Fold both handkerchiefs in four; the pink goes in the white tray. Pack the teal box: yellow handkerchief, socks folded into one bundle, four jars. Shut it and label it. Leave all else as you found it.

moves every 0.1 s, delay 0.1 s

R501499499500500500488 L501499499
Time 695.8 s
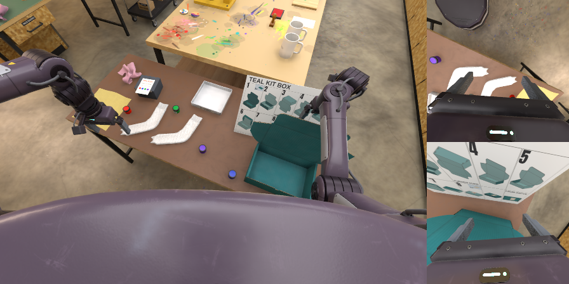C563 R605650350500600500600500495110e578611269 L405644336500600500400500505110e377547273

R500492502503498498500
R498480506507494495477
R497472508509491494500
R497470509510491493479 L500499498
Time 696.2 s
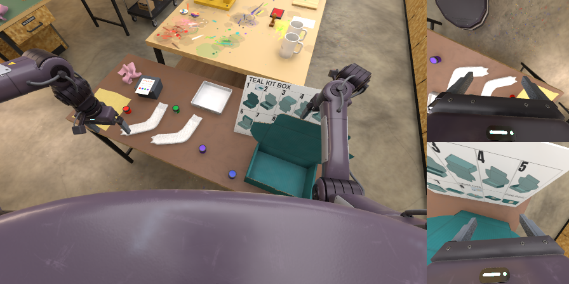C563 R604643353506599509600494503087e578612267 L405644336500600500400500505110e377547273

R497471510510491493500
R497471510510491493488
R498471510510491493500
R498471510510491493489
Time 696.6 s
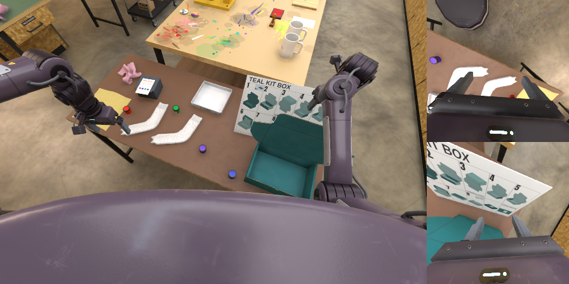C563 R603630358514596525597482514063e579612265 L405644336500600500400500505110e377547273

R498471510510491493500
R497471509510491493488
R497471509510491493500
R497471509510491493500
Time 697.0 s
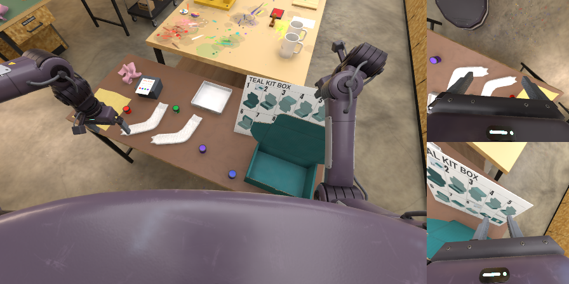C563 R601617362520589541592468524040e579613264 L405644336500600500400500505110e377547273

R499478507508493495500
R500490503
hold
hold
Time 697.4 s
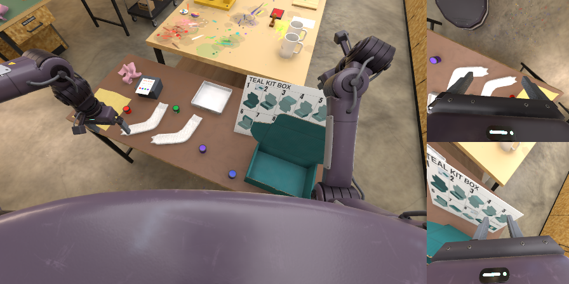C563 R600612365521585549589462527040e577613265 L405644336500600500400500505110e377547273

hold
R501500498
hold
R502500497
R502500497
hold
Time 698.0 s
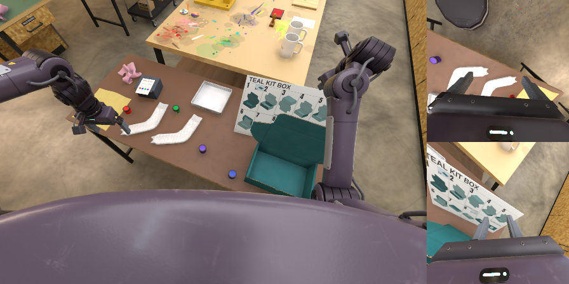C563 R601612364521585549589463527040e577613264 L405644336500600500400500505110e377547273

hold
B500501500
B501504499
B502508498
R499499499 B503512497
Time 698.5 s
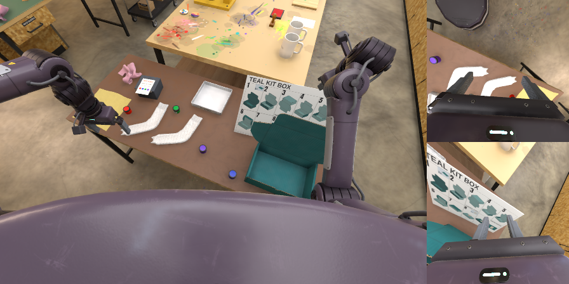C563 R601612364521585549589463527040e576613265 L404644336500600500400500505110e376547274

B503516496
B504520495
B505524494
B506528494
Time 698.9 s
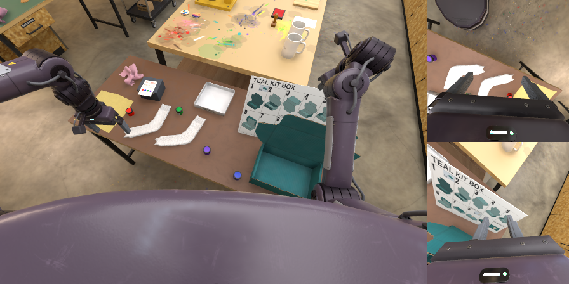C563 R601612364521585549589463527040e577613265 L404644336500600500400500505110e376547274

B507532493
B508535492
B509538491
B509542490
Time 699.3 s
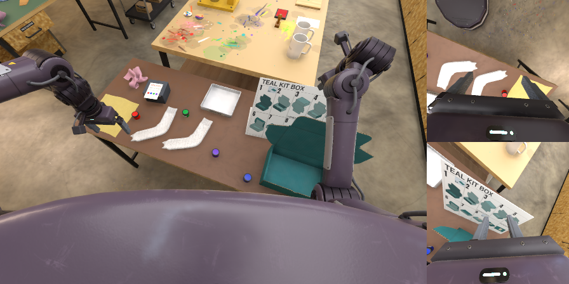C563 R601612364521585548589463527040e577613265 L405644336500600500400500505110e377547274

B510545489
B510548488
B511550488
B512553488
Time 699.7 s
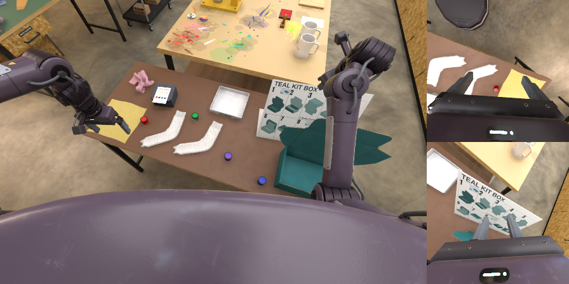C563 R601612364521585549589463527040e577613265 L405644336500600500400500505110e376547274

B512555487
B512557486
B513558486
B514560486
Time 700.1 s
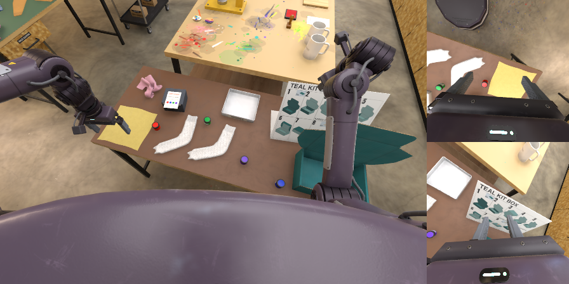C563 R601612364521585549589463527040e577613265 L405644336500600500400500505110e377547274

B514562485
B514563485
B514563485
B515564485
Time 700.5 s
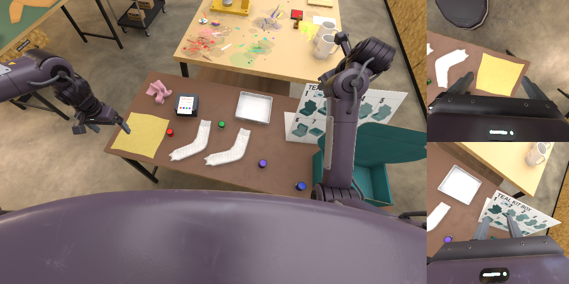C563 R601612364521585548589463527040e577613264 L405644336500600500400500505110e377547274

B515564484
B514564484
B514564485
B514563485
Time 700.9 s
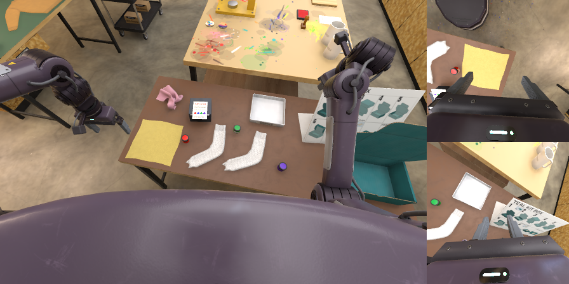C563 R601612364521585548589463527040e577613264 L405644336500600500400500505110e377547274

B514562485
B514561486
B514560486
B513558486
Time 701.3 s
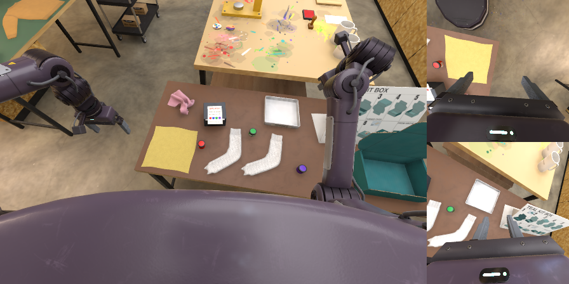C563 R601612364521585548589462527040e578613264 L405644336500600500400500505110e377547274

B512557486
B512554487
B512552488
B511550488
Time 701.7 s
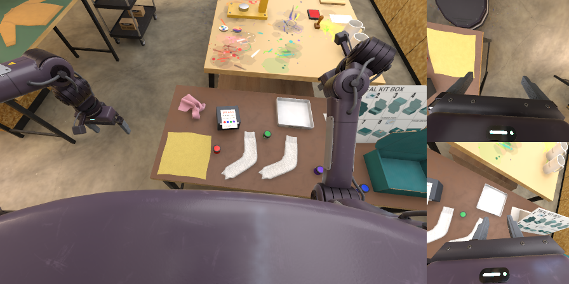C563 R601612364521585549589462527040e578613264 L405644336500600500400500505110e377547274

B510547489
B509543490
B509540490
B508537491
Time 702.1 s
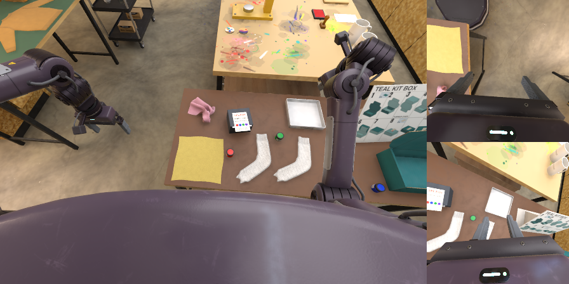C563 R601612364521585548589462527040e578613264 L405644336500600500400500505110e377547273

B508534492
B507531493
B506527493
B505523494
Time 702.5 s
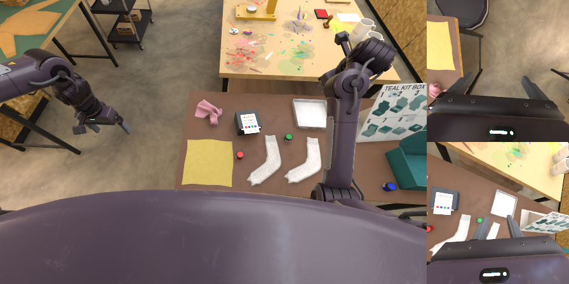C563 R601612364521585548589462527040e578613264 L405644336500600500400500505110e377547273

B504518496
B503514497
B502511497
B501507498
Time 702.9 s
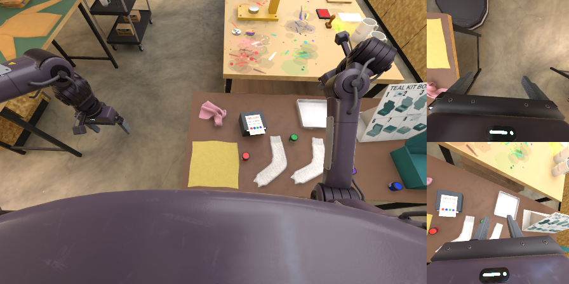C563 R601612364521585548589463527040e578613264 L405644336500600500400500505110e377547273

hold
hold
hold
hold
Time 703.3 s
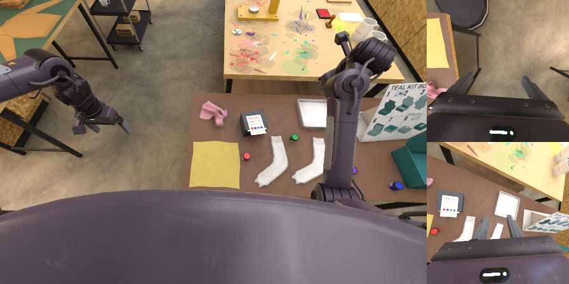C563 R601612364521585548589463527040e577613264 L405644336500600500400500505110e377547273

hold
hold
R488509497497495499500 L512504502500507500494
R477519494495489499500 L525509505500514500488
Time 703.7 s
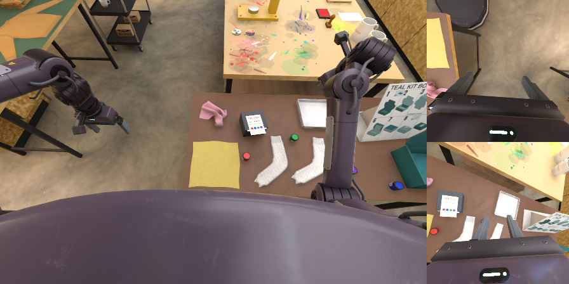C563 R599613364520586548588463530040e577614264 L407645337500600500400500509110e378547275

R474524494494487499500 L531512506500517500500
R474523494494488499500 L530512506500517500482
R474523494494488499500 L529511506500517500500
R473522493494487499500 L529511505501517500495
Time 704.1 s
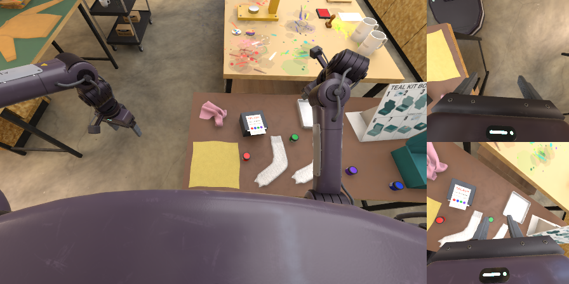C563 R587624362513590543579465550040e571616260 L419651340500600499406500535092e383549284

R473522493494487499500 L529511505501517500500
R473523494494488499500 L529511506500517500493e519501523
R473523494493487498500 L529512506500517500500
R473522494493487498500 L529511507501516500495
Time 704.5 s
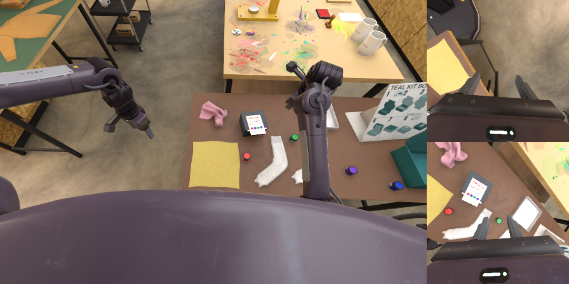C563 R574634359508593535567469567040e567618258 L432656343500600500418500558080e390550293

R474523494494488499500 L529512505500516500500
R474522494494488499500 L529511505500517500493
R473522493494487499500 L529511505500517500500
R473522494494487499500 L529511506501517500495
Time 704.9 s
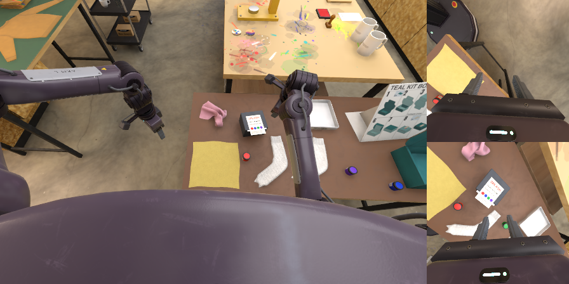C563 R562644357504596527552475582040e563619256 L444662345500600499436500577068e399553301

R473523494494488499500 L529511506501517500500
R473522494494488499500 L528512506500516500493e527505516
R473522494494487499500 L528511506500516500500e529505516
R473522494494487499500 L529510506500517500495e531506515
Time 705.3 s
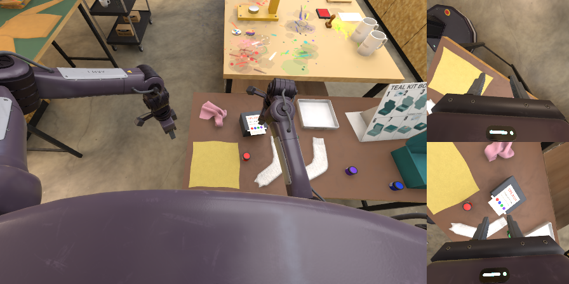C563 R550654355501598518535482592040e559619257 L457667349500600500457500590056e411555308

R473522494494488499500 L529511505500517500500
R474523493494488499497 L528512505501516500495
R479528494495490499500 L524517504501515500500
R485534495495493500500 L519521503500513500495
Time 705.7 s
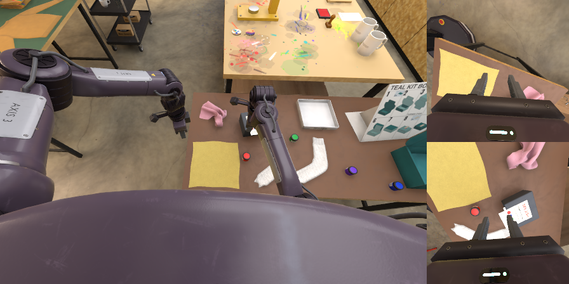C563 R539666353501600509518491598037e555618259 L468674351500600500481500598046e423560312

R487537494495494500500 L517524503500512500500
R486536494496494500500 L517523503500512500495
R486536495496494500500 L517523502501512499500
R487534495496495501500 L516521502501511499500
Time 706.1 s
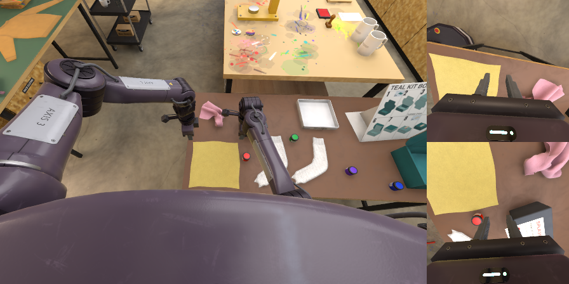C563 R533683351500600502508498600037e551617261 L476685353500600500500500600036e434567313

R493520496498497501500 L509513501500507500500
hold
L500499498501500500500
hold
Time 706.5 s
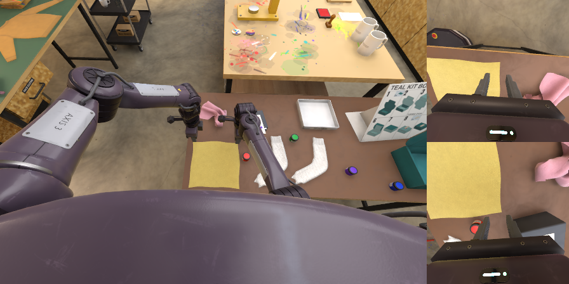C563 R531688350499600500506500600037e549616262 L478688353500600500506500600036e438569313

hold
hold
hold
R500499500
R500499500 L500499498
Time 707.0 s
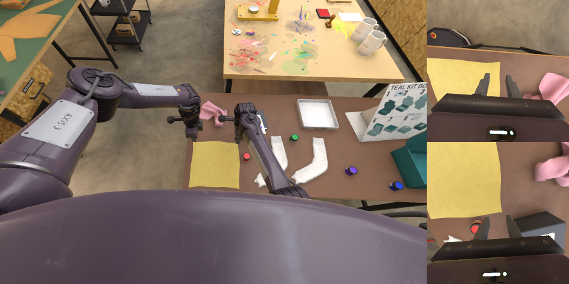C563 R531688350499600500506500600037e549616263 L478688353500600500506500600036e438569313

R500499500
hold
hold
hold
R500508498500499499497 L499508497500499500500
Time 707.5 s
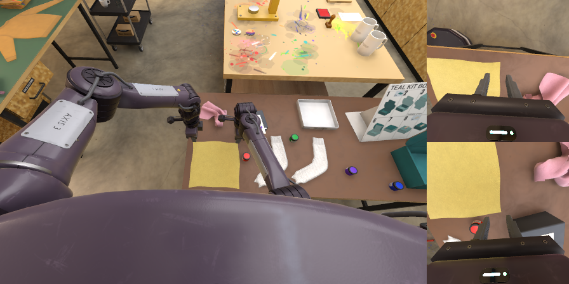C563 R531688351499600500506500600037e549616263 L478688353500600500506500600036e438569313

R500517498 L499517496500499500496
R500521499500499500500 L499521495500499500500
R499521499500498501500 L498521496500498500494
R499521498501498500495e493496509 L498521496
